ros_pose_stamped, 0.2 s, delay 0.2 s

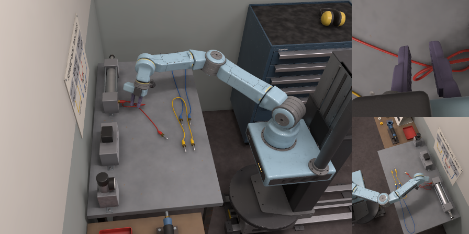R 718 -146 83, 26 34 -90, 88 -48 7, 21. Camera 693 922 1143, -10 -67 -73, -99 12 2
pose: {position: {x: 0.7181, y: -0.1461, z: 0.0833}, orientation: {x: -0.835, y: -0.505, z: -0.204, w: 0.082}}
gripper: {position: 0.0215}

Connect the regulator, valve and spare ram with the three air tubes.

pose: {position: {x: 0.7029, y: -0.1309, z: 0.0801}, orientation: {x: -0.753, y: -0.619, z: -0.188, w: 0.123}}
